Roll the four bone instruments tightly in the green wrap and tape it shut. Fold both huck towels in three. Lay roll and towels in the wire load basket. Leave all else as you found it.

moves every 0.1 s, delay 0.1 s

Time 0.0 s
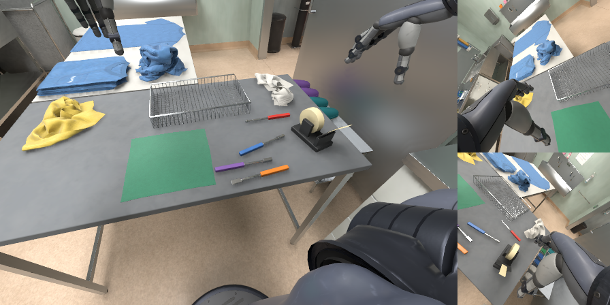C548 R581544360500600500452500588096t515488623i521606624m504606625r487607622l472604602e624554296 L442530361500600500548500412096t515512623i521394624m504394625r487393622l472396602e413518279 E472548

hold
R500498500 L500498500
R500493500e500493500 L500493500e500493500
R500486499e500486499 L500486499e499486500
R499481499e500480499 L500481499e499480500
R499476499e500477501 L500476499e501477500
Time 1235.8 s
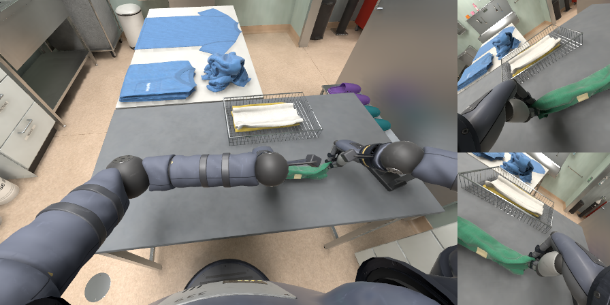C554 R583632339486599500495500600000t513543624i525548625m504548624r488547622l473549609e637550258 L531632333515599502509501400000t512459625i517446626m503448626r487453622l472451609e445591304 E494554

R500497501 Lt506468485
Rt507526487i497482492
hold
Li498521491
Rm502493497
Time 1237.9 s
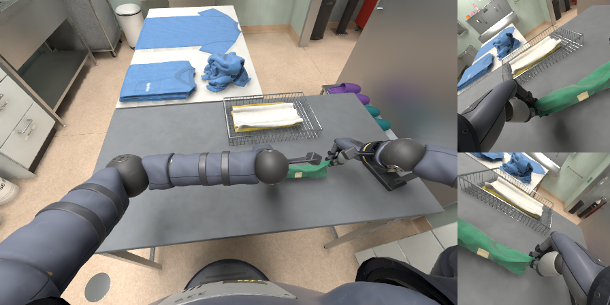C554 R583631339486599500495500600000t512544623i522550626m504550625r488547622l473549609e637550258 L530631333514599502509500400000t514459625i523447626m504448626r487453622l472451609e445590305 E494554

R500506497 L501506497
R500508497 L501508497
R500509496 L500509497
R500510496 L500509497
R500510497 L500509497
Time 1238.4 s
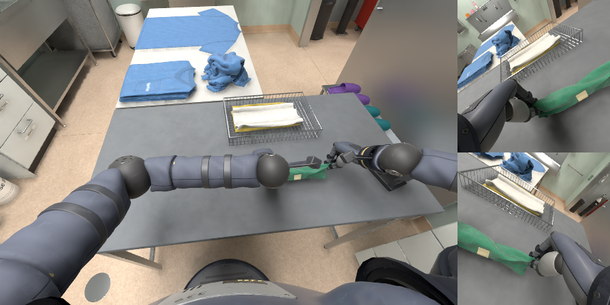C554 R583635338485599499496500600000t512544623i522550626m504550625r488547622l473549609e637550259 L531635332514599501510500401000t514459625i523447626m504448626r487453622l472451609e446592304 E494554

R500509497 L500509497
R501509497 L500510497
R501510498 L500510498
R500509498 L500509498
R500508499 L500508499
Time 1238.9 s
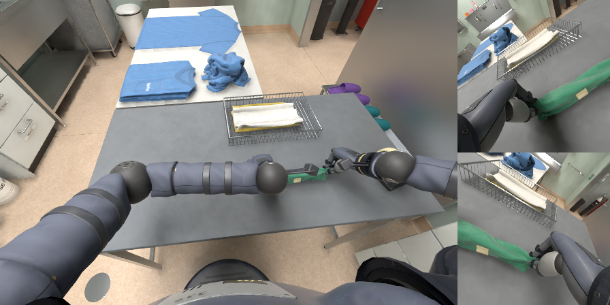C554 R584640337485599499496501600000t512544623i522550626m504550625r488547622l473549609e637552260 L531640331514599501510500401000t514459625i523447626m504448626r487453622l472451609e446595302 E494554

R500506499 L500506499
R500505499 L500504499
L500503500
hold
hold
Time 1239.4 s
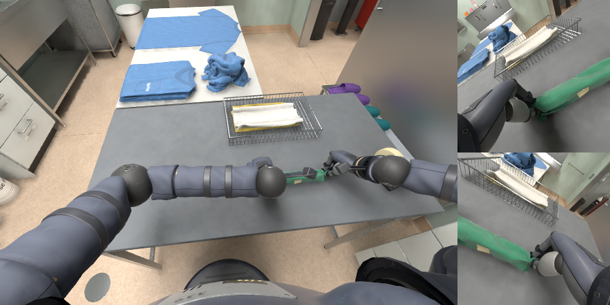C554 R584642336485599499496500600000t512544623i522550626m504550625r488547622l473549609e637552261 L531643330514599501510500401000t514459625i523447626m504448627r487453622l472451609e446596301 E494554

L500500500
hold
hold
R501501502500500499500t506521490i497487494m501496497r499503501l499503501
R501501502501500499500t504500498i499505500m500511500r499511501l496513502
Rt504476501i500526501m500523501r499530502l497526502
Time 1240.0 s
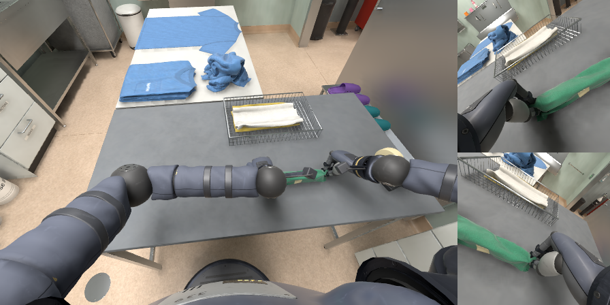C554 R584643337486599500496500600000t511545623i521551626m504553625r487551622l471553611e637552261 L531643330514599501510500401000t514459625i523447626m504448626r487453622l472451609e446596301 E494554

Rt505471502i500529500m500526501r500530501l499530499
Rt503466501i499525499m500518500r501520499l503522498
R500499500t500482500i499514499m500513499r501509498l503512498
Rr501506498l502505499
R499498500t499499500m500505500
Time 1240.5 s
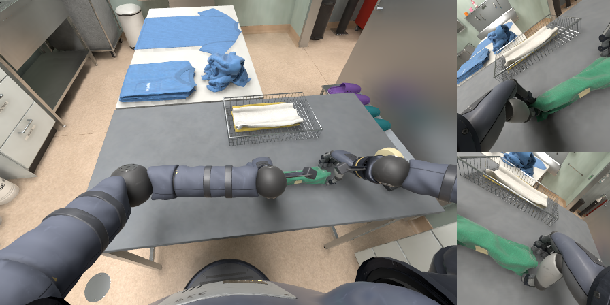C554 R584643337486599500496500600057t515510624i521583626m504582625r487581622l472585610e637552261 L531643330514599501510500401000t514459625i523447626m504448626r487453622l472451609e446596301 E494554

hold
R500499500
R500499500
hold
R500499500
R500499500
hold
R500499500
hold
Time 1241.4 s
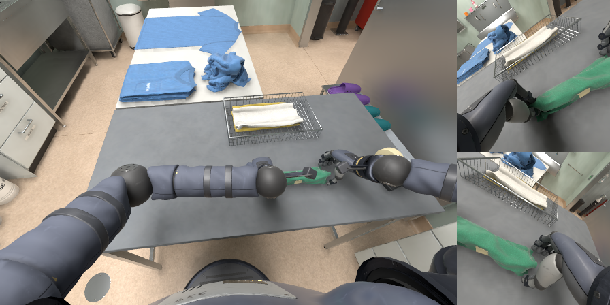C554 R584642336486599500496500600058t515510624i521584626m504583625r488584621l472585609e637552260 L531643330514599501510500401000t514459625i523447626m504448626r487453622l472451609e446596301 E494554

R500499500
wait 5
R499499500t500495500i500504500m500505500r500505500l500505499
R498499499t500494500i500506500m500507500r500506500l500506499
R497498499499499500500
R496499499
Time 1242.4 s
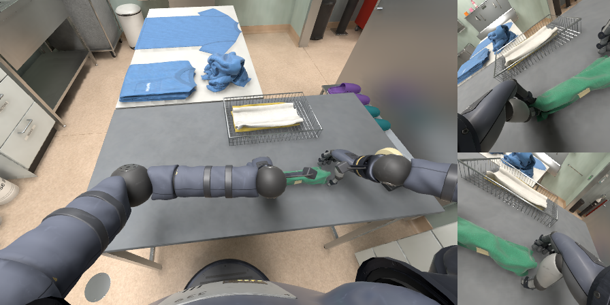C554 R583641336486599499495500600069t515505624i521589626m504589625r488589621l472591608e637552260 L531643330514599501510500401000t514459625i523447626m504448626r487453622l472451609e446596301 E494554

R496500499500500500500l500501500
R495501499
R495500499
R495500499
R496500499
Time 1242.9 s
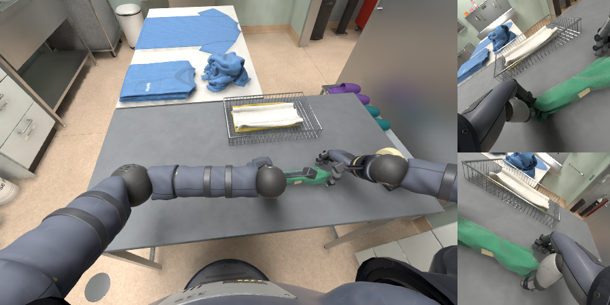C554 R581641336486599499495500600071t515504624i521590626m504590625r488590621l472592608e637553261 L531643330514599501510500401000t514459625i523447626m504448626r487453622l472451609e446596301 E494554

R496500499
R496501500
R498502500
R499503500
hold
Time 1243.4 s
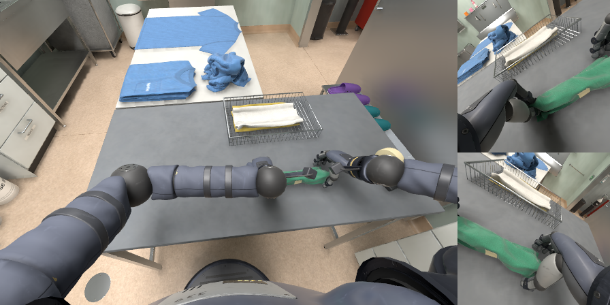C554 R579642336486599499495500600071t515504624i521590626m504590625r488590621l472592608e636553262 L531643330514599501510500401000t514459625i523447626m504448626r487453622l472451609e446596301 E494554

R500502500
hold
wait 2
R499500499
R499501499
hold
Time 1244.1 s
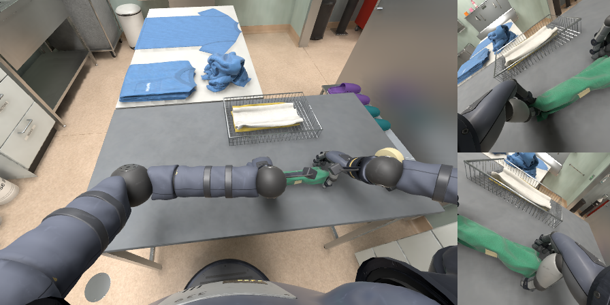C554 R579643335486599499495500600071t515504624i521590626m504590625r488590621l472592608e636554263 L531643330514599501510500401000t514459625i523447626m504448626r487453622l472451609e446596301 E494554

R500501500
R500502500
R499502500
R499502500
hold
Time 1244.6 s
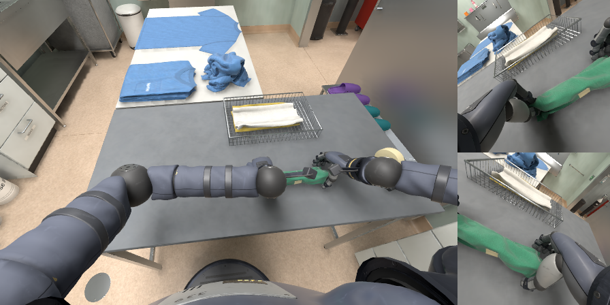C554 R579643336486599500495500600071t515504624i521590626m504590625r488590621l472592608e636554263 L531643330514599501510500401000t514459625i523447626m504448626r487453622l472451609e446596301 E494554

R500502499
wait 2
Rt500501500m500499501r500499500l500499500
Rt500506500i500496500m500495501r500495500l500495501
Rm500495500l500494501
Rt500505500i500496500m500495500r500495500l500498500
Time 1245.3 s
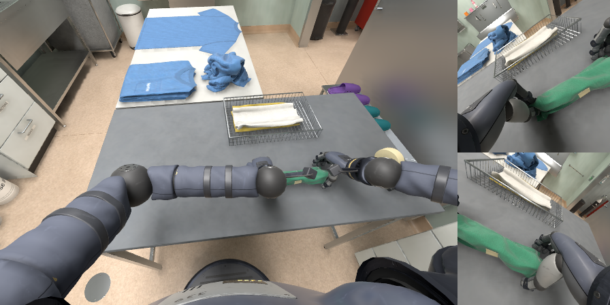C554 R579643336486599500495499600066t515507624i521588626m504589625r488587621l473586610e636554263 L531643330514599501510500401000t514459625i523447626m504448626r487453622l472451609e446596301 E494554

Rt500505500i500496500m500495500r500495500l500501499
Ri500496500m500495500r500495500l499503498
Rt500504500i500496500r500495500l499503498
Rt500504500i500495500m500495500r500495500l499504498
Rt500504500m500495500r500495500l499508498
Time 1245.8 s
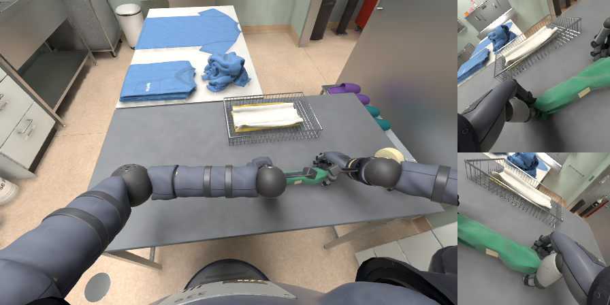C554 R579643336486599500495500600055t515513624i521582626m504584625r488580621l473582611e636554263 L531643330514599501510500401000t514459625i523447626m504448626r487453622l472451609e446596301 E494554

Rt500504500i500495500r500495500
Rt500504500i500495500m500495501r500495500
Rt500504500i500494500r500495500
Rt500504500i501494500m500495501r500495500
Rt500504500i501494500m500495500r500495500
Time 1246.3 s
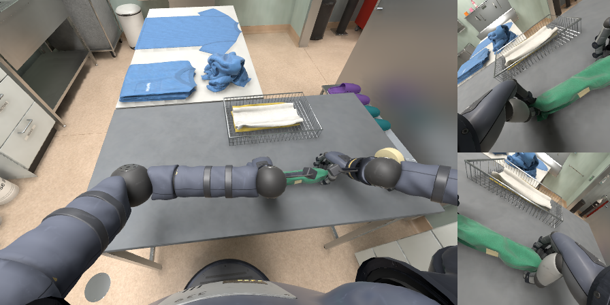C554 R579643336486599500495499600043t515518624i521574626m504579625r488572621l472590609e636554263 L531643330514599501510500401000t514459625i523447626m504448626r487453622l472451609e446596301 E494554

Rt500504500i500493500m500495500r500496500
Ri500493500m500495500r500496500
Rt500505500i500492499m500495500r500496500
Rt500501500i500496499m500495500r500496500
Rm500495500r500496500
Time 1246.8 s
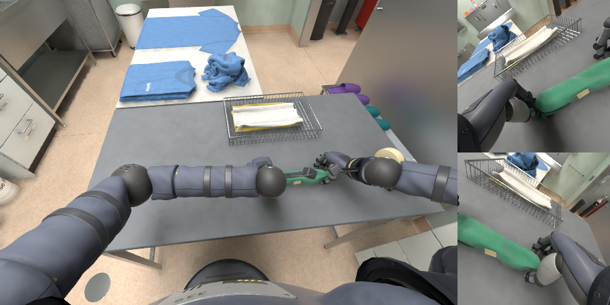C554 R579643336486599500495500600039t515518625i522570626m504573625r488565621l472590609e636554263 L531643330514599501510500401000t514459625i523447626m504448626r487453622l472451609e446596301 E494554

Rm500495500r500496500
Rm500495500r500496500
Rm500496500r500496500
Rm500496500r500496500
Rm500496500r500496500
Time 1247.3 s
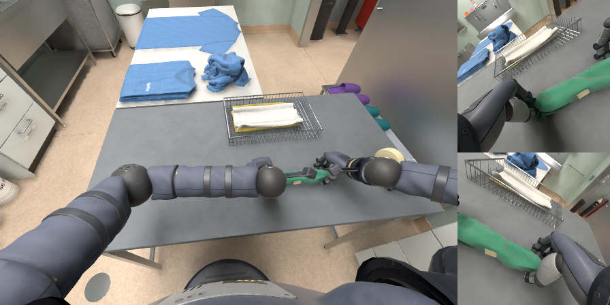C554 R579643336486599500495500600037t515517625i521570626m504567625r488559621l472590609e636554263 L531643330514599501510500401000t514459625i523447626m504448626r487453622l472451609e446596301 E494554

Rm500496500r500495500
R500502499m500496500r500495500
Rm500496500r500495500
Rm500496500r500495500
Rm500496500r500495500
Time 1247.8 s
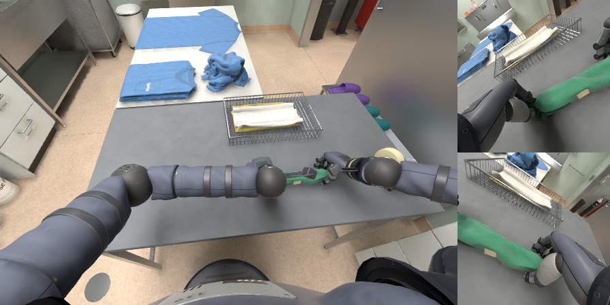C554 R579643336486599500495500600034t515517625i521570626m504561625r488552622l472590609e636554263 L531643330514599501510500401000t514459625i523447626m504448626r487453622l472451609e446596301 E494554

R499502499m500496501r500496500
Rm500496501
Rm500496501
Rm500496500
R500502499m500495500
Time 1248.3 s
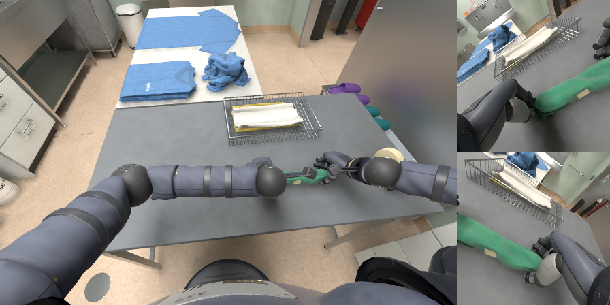C554 R579643336487599500495500600031t515517625i521570626m504555625r488547622l472590609e636554263 L531643330514599501510500401000t514459625i523447626m504448626r487453622l472451609e446596301 E494554

Rm500495500
hold
Rm500496500
R500501499t500507499i500496499m500501500r500507500
Rt501512499i500494499m500500499
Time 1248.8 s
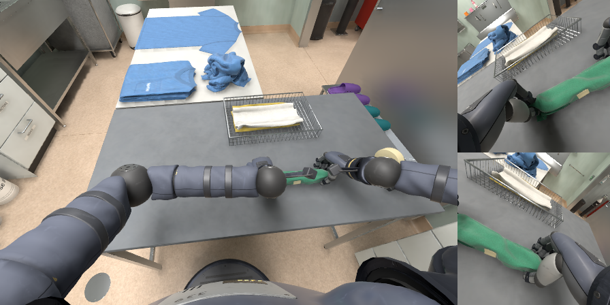C554 R579643336486599499495500600028t515516625i521570626m504548625r488547622l472590609e636554263 L531643330514599501510500401000t514459625i523447626m504448626r487453622l472451609e446596301 E494554

R500502499t501516497i500492498m500499499r500505500
hold
hold
hold
Ri499489498
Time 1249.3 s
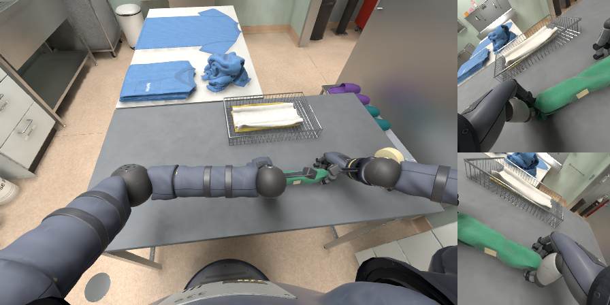C554 R579644336486599499495500600025t515520624i522572626m504548624r488553622l472590609e636554263 L531643330514599501510500401000t514459625i523447626m504448626r487453622l472451609e446596301 E494554

hold
hold
R499502500
hold
hold
R500501500
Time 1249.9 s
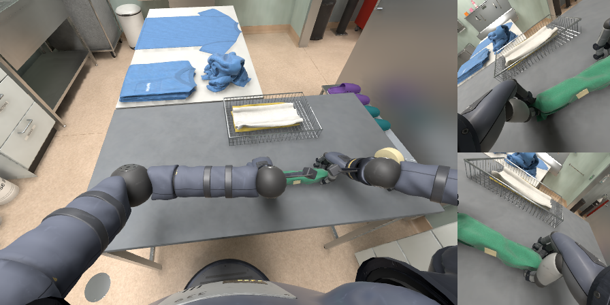C554 R579644336486599499496500600025t515520624i521572626m504547624r488553621l472590609e636554263 L531643330514599501510500401000t514459625i523447626m504448626r487453622l472451609e446596302 E494554

hold
hold
hold
R499502500
hold
hold
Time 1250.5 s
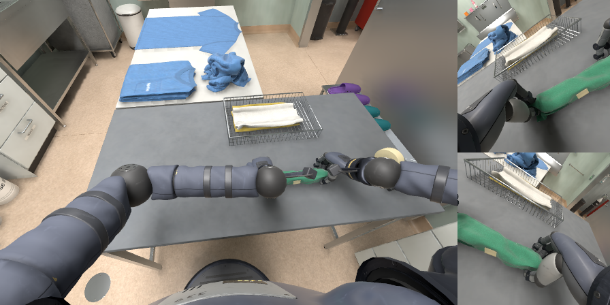C554 R579644336486599499496500600025t515520624i521573626m504547624r488553621l472590609e636554263 L531643330514599501510500401000t514459625i523447626m504448626r487453622l472451609e446596301 E494554

hold
R500501500
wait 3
R499502500
hold
hold
R500501500
hold
hold
